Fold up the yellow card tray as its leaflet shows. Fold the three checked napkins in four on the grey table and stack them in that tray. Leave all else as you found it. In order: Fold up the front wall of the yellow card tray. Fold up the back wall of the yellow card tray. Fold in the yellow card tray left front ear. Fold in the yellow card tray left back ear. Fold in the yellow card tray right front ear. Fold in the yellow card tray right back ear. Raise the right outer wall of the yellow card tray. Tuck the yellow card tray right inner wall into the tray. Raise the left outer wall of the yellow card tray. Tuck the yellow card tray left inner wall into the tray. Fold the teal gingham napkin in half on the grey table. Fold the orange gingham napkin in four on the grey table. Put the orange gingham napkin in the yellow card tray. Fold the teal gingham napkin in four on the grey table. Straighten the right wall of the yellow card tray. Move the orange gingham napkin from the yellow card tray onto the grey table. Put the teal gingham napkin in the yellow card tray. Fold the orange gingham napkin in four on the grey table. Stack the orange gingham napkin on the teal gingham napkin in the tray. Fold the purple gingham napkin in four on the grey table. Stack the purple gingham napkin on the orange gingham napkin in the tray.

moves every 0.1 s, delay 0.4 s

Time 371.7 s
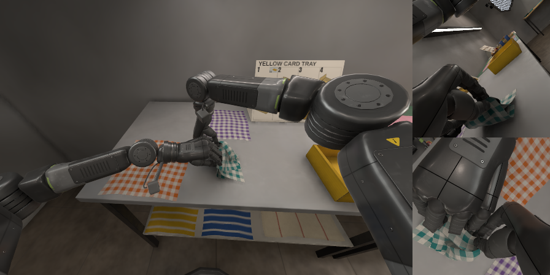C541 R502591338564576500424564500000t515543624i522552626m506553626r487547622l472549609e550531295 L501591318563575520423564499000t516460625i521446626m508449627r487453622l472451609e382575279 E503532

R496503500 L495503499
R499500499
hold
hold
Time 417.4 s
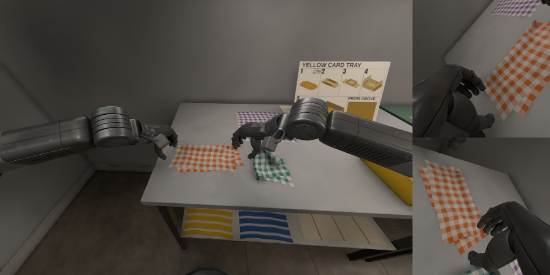C541 R526588330496600509437491577044t515517624i521576625m504576626r488577621l472578609e612553270 L460589332504599511463511408044t515483625i521423625m504424625r487423621l472421609e375547275 E503532

R491504498506514503500e492505509 L511507495506499497500
R491505499506514504500e491505510 L510510495505499498500
R492505499505513503500e490507510 L508513497e505507506
R492512499504510503500e490512509 L506514498e504506504
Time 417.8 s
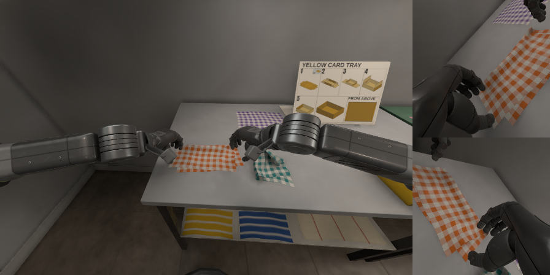C541 R523590330493599515451483585044t515517624i521576625m504576626r488577621l472578609e611555271 L465591331507598519464520409044t515483625i521423625m504424625r487423621l472421609e376550277 E503532

R493517499503507502500 L504513499501500500500e503506503
R495521499 L502512499
R497517499 L501508499
R499509499 L501504499
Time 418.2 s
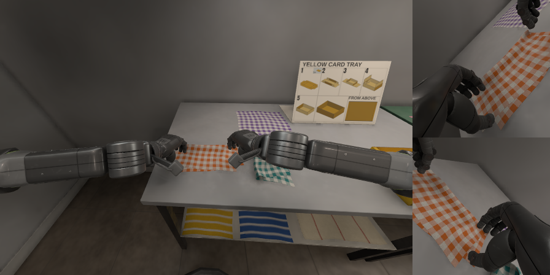C541 R519593330493597525470474592044t515517624i521576625m504576626r488577621l472578609e607557275 L469596329510596525466527410044t515483625i521423625m504424625r487423621l472421609e378554279 E503532

hold
R500499499
L500499499
hold
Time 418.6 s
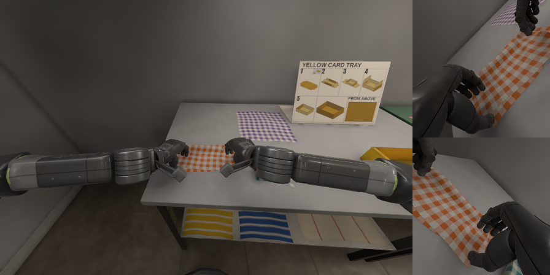C541 R517600331493596527475472593044t515517624i521576625m504576626r488577621l472578609e605563277 L470601329510596526466528410044t515483625i521423625m504424625r487423621l472421609e379556280 E503532

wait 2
R501500499 L500500499
hold
R500501499 L500501499
R500501499 L500501499
R500502499 L500501499
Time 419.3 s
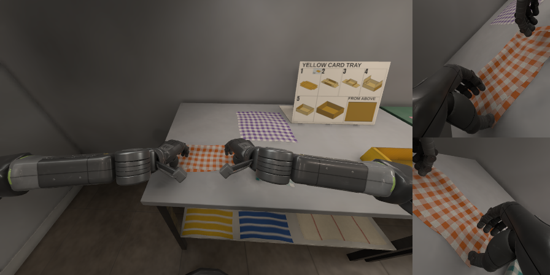C541 R517601331493596527475472593044t515517624i521576625m504576626r488577621l472578609e605563277 L470601329510596526466528410044t515483625i521423625m504424625r487423621l472421609e379557280 E503532

L500501499
R500501499 L500501499
R500501499 L500501499
hold
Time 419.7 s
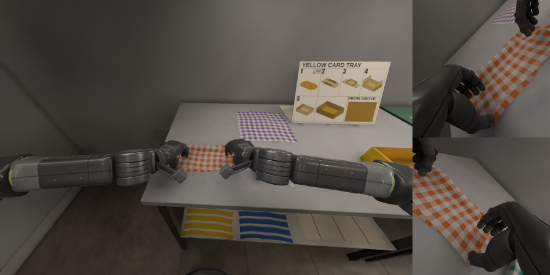C541 R517601331493596527475472593044t515517624i521576625m504576626r488577621l472578609e605564277 L470602329510596526466528410044t515483625i521423625m504424625r487423621l472421609e379557280 E503532

hold
R500501500
R500501500500501500500 L501502500
R501502499 L500502500
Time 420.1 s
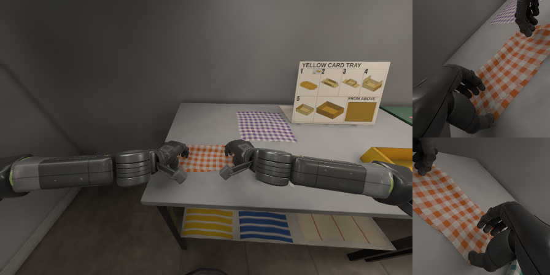C541 R517602331493596527475472593044t515518624i521576625m504576626r488577621l472578609e605564277 L470602329510596526466528410044t515482624i521423625m504424625r487423621l472421609e379557280 E503532

R502501499t500499501 L499501500
R503501499 L498501500
R503501500500500500500t500497501 L497501500
R503501500 Lt499501500
R503501500 L497501499
R503501499t498496500 L497501499t498502500
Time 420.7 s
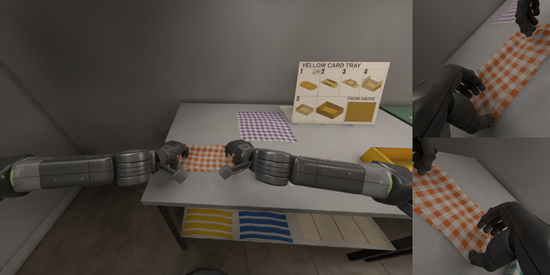C541 R517602331493596527476472593042t515519624i521576625m504576626r488577621l472578609e605564277 L470602330510596526466528410043t515482624i521423625m504424625r487423621l472421609e379557280 E503532

R503501499t498495500 L497501499
R504501499t497495500 L497501499t497503500
R504501499 Lt497504500
R504501499t497495500 L497501499
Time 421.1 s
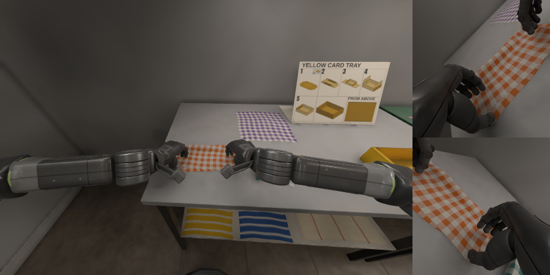C541 R518602331493596526476473593042t517520625i521576625m504576626r488577621l472578609e605564276 L469602330510596526466528410043t516481624i521423625m504424625r487423621l472421609e378557279 E503532

R503501499t498495500
R503501499 L497501499t498504500
Lt498505500
hold
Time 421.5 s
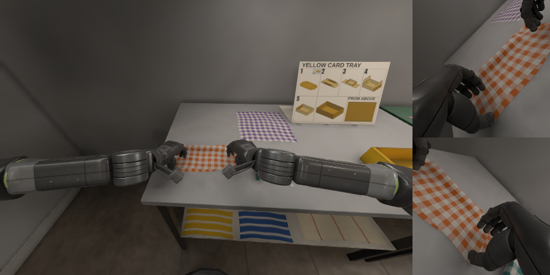C541 R519602331493596526476473593043t515518624i521576625m504576626r488577621l472578609e606564275 L468602330510596526466528410042t516481624i521423625m504424625r487423621l472421609e377557278 E503532

hold
Lt498505501
R501501499
R502502500500499499500 L499502500500501501500
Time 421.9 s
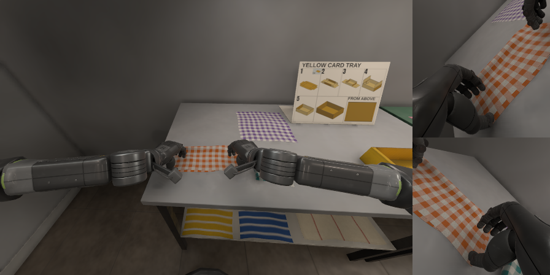C541 R520602331493596526476473593044t515517624i521576625m504576626r488577621l472578609e607564275 L467602330510596526466528410043t515481624i521423625m504424625r487423621l472421609e376557278 E503532

R503501500 L498502500
R504501500 L497502499
R504501500 L497502499
R503501500 Lt497505500
R503501500 L498501499
R503501500t499497501 L497501499
R503501500 Lt497505500
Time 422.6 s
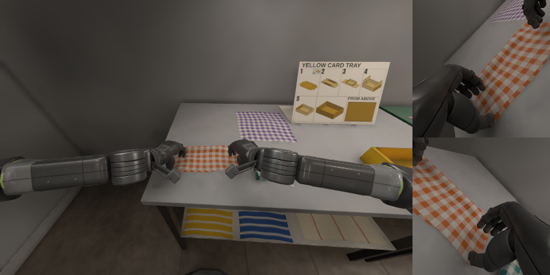C541 R521602331493596526475473593044t515517624i521576625m504576626r488577621l472578609e607564274 L467602330510596526465528410043t516482624i521423625m504424625r487423621l472421609e376557277 E503532

L499501499500500500500
hold
R501502500
hold
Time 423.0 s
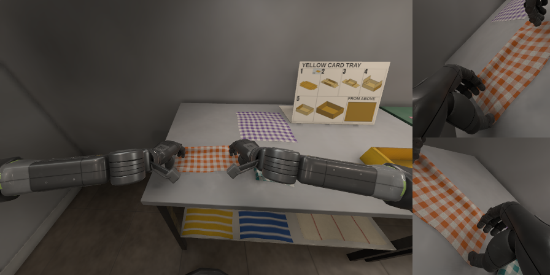C541 R522602331493596526475473593045t515517624i521576625m504576626r488577621l472578609e608564274 L466602330510596526465527410044t515483624i521423625m504424625r487423621l472421609e376557277 E503532

R501500499501500500500 L500499499
R501496499t498498500 L500495499
R502488499 L500488499
R503479499499498500500 L499480499499501501500t500500501
R505475499498497499500t501502500 L498475499497501502500t502497500
R507475500496495498500 L497474500495502502500t502496500
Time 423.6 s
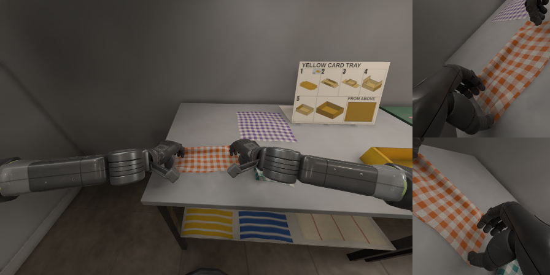C541 R522602331493596526475473593045t515517625i521576625m504576626r488577621l472578609e608564273 L466602330510596525465527410045t514484624i521423625m504424625r487423621l472421609e375557277 E503532

R508475500494494498500 L497475501494503502500
R509475500493493498500 L497475501494504503500
R507478500494494498500 L497478500494503503500
R505483499496495498500 L498483500496502502500
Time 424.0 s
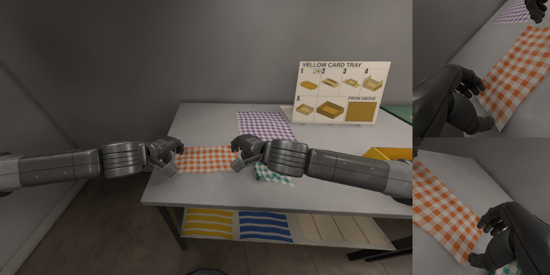C541 R523596331493597525473474593046t514515625i521576625m504576626r488577621l472578609e609560272 L465596329509597524464525410047t513486625i521423625m504424625r487423621l472421609e375554276 E503532

R503489499497497499500 L498489500497501501500
R502494499
Re501496499
hold
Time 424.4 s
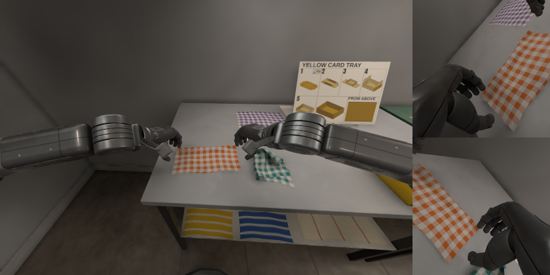C541 R526587331494598517465482592044t515517625i521576625m504576626r488577621l472578609e611553271 L464587330506598516460517410045t514483625i521423625m504424625r487423621l472421609e375548276 E503532

hold
R498500500500497500500t500502500i500498500m500499500r500499500l500499500 L500499498500503501500t501498500i500502500m500501500r500502500l500502500
R495500502500494499500t501506499m500498500 L500500498501505501500t501494499i500503500e498497497
R492499504499491499500t500502499m500499500 L500500497501508502500t500498500i500502500
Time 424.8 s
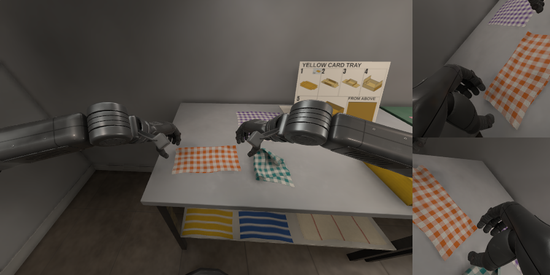C541 R527584331495599513461486591044t515517625i521576625m504576626r488577621l472578609e611551270 L463584330505599512459513410045t514483625i521423625m504424625r487423621l472421609e376546276 E503532

R489499505499488499500r500499500 L500500496500510503500
R487499506498486498500t500498500 L500500496500512504500
R487500507498485498500 L500500496501513504500
R486499507498485498500 L500501496501513504500
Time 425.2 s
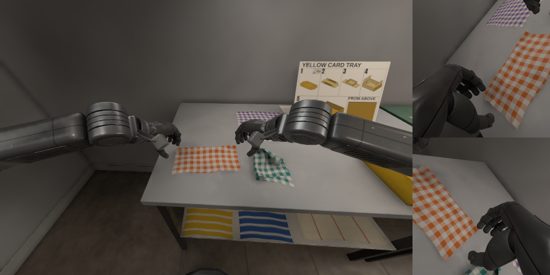C541 R526584331495599513458486590041t515519625i521575625m504575626r488576621l472578609e611551271 L463584330505599513455513411041t515481624i521425625m504425625r487425621l472423609e375546276 E503532

R487499506498485498500 L500501496500513504500
R486499506499485498500 L500500496500514504500
R487500506499485498500 L500500496501513504500
R486500506498485498500 L500501496501513504500
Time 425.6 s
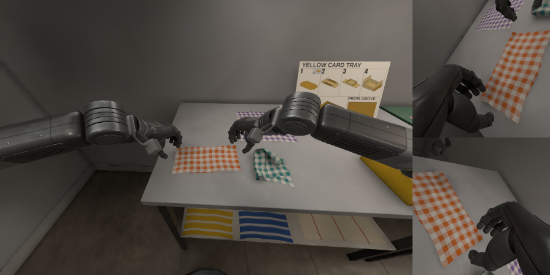C541 R521584334495599509442490581041t515519624i521574625m504575625r488575621l472577609e608551274 L463584328502599513441511420041t515481625i521426625m504425625r487425622l472423609e374546274 E503532

R487499506498485498500 L501501495500513504500
R487499507498485499500 L500501495500513504500
R486499507498484498500e482499513 L501501495501514504500
R484500506498484498500 L500501496501513504500
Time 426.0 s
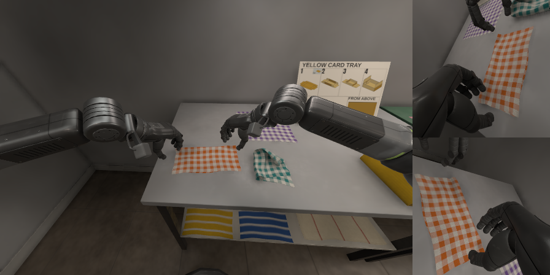C541 R516584337497600506426493567041t515519624i521574625m504575625r488575621l472577609e603552279 L463585327499599513427508432041t515481625i521426625m504425625r487425621l472423609e374546274 E503532

R481501506499485498500 L501501496500513504500
R475503507499485499500 L501501496500513503500e502498502
R469505507500485500500 L503503497501514503500
R466506507500485500500 L503504498501513502500
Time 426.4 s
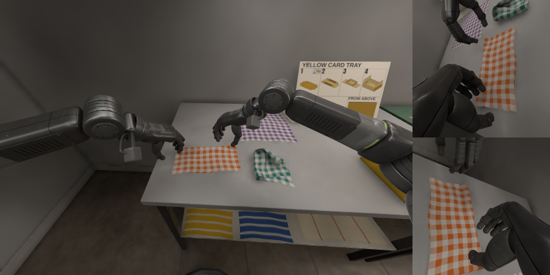C541 R511584339498600502413497550041t515519624i521574625m504575625r488575621l472577609e596552284 L463586326496599515415504447041t515481625i521426625m504425625r487425622l472423609e374546274 E503532

R464507507501485500500 L505506498501514501500
R463507507500485500500 L505506499501514500500
R464507506500485500500 L506506499502514500500
R465508505500486500500 L506507499502513500500
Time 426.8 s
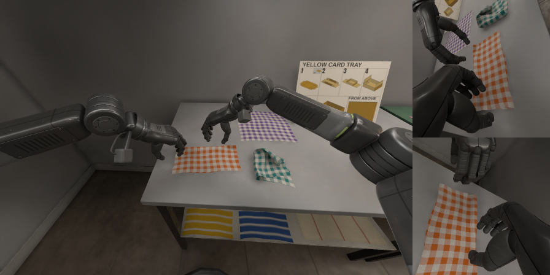C541 R501586342500600500405500530041t515519624i521574625m504575625r488575621l472577609e584553291 L463587325494598516407500463041t515481625i521426625m504425625r487425622l472423609e375546274 E503532

R466511504501488500500e457502507 L507508499501513500500
R470515502501492500500e464504504 L508514500501510500500
R475518501501496500500e472506502 L509518500501506500500
R481517499 L508519500
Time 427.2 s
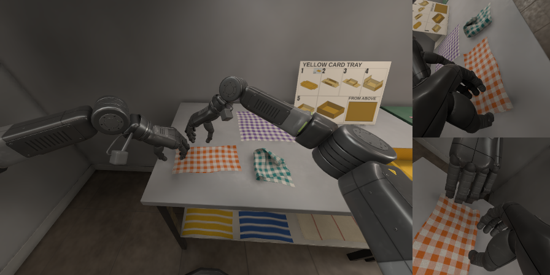C541 R486589345500600500400500509041t515519624i521574625m504575625r488575621l472577609e568555296 L465589324496598519402500482041t515481625i521426625m504425625r487425621l472423609e376548276 E503532

R487512499501499501500 L507515500
R493506499 L504508499
R498502499
hold
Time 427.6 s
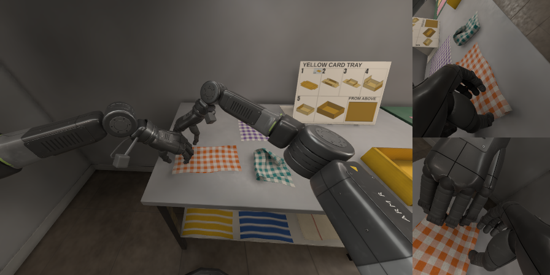C541 R474595347500600500400500497041t515519624i521574625m504575625r488575621l472577609e553557298 L468595325499598521400500496041t515481625i521426625m504425625r487425621l472423609e378551278 E503532

L501499499
hold
hold
hold
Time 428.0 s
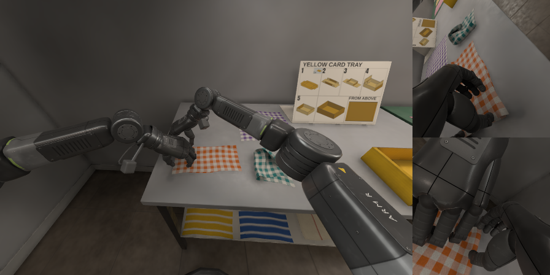C541 R470599347500600501400500496041t515519624i521574625m504575625r488575621l472577609e550559298 L470599325499598521400500496041t515481625i521426625m504425625r487425621l472423609e379553279 E503532

R502498499
hold
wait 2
R501500499
R502504499 L501503499
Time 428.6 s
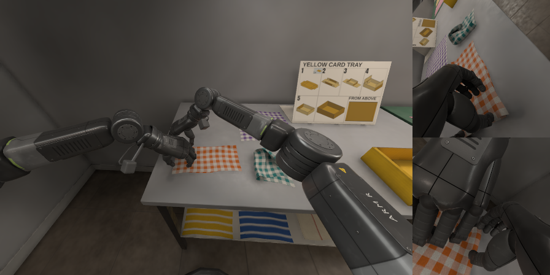C541 R470599347500600501400500496041t515519624i521574625m504575625r488575621l472577609e550559298 L470599325499598521400500496041t515481625i521426625m504425625r487425621l472423609e379553279 E503532

R503508498 L502507499
R503510498 L503510499
R503510499 L503509500
R502508499 L502506500
R501505499 L501504500
R500502499500500500500 L501503499i500499500
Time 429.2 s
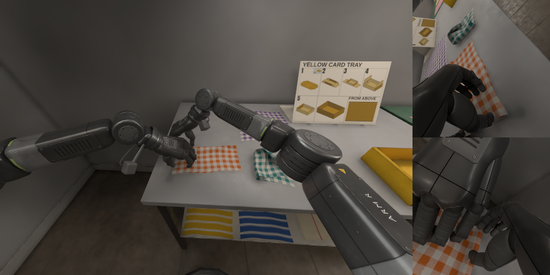C541 R470600347500600501400500496041t515519624i521574625m504575625r488575621l472577609e551560298 L470601325499598521400500496041t515481625i521426625m504425625r487425622l472423609e379554279 E503532

R501503499 L500503499499500501500
L500502499
Ri500501500 Li500498501
hold
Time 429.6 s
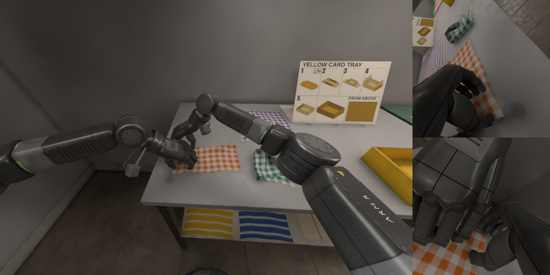C541 R471604347500600501400500496041t515519624i521574625m504575625r488575621l472577609e551562298 L471603325499598521400500496040t515481625i521426625m504425625r487425622l472423609e379555280 E503532

Rm501501500 Li501498501
Li501497501
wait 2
Rt500505500i500496500m500496500r500495500l500494500 L500503499500501500500t500494500i500505500m500504500r500505500l500506500
R501503499499500499500 L500504499501501498500
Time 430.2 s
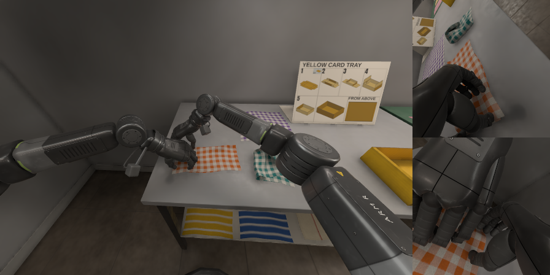C541 R471604347499600501400499496041t515519624i521574625m504575625r488575621l472577609e551562299 L471603325500598520400500496040t515481625i521427625m504425625r487425621l472423609e379555280 E503532

Ri500496500r500495500l500494500 L500504499501500497500i500506500m500504501r500505500l501506500
Rt500504500i500496500m500496501r500495500l500495500 L499503499t500495500i500506500m500504501r500505500l501505500
Rt500504500i500496500r500495500l500495500 Lt501495500i500506500m500505500r500505500l500505500
Rt500504500i500496500m500496500r500495500l500495500 Lt501495500i500506500m500506500r500505500l500505500
R502502500t500504500i500496500m500496500r500495500l500495500 Lt501494500i500506500m500506500r500505500l500505500
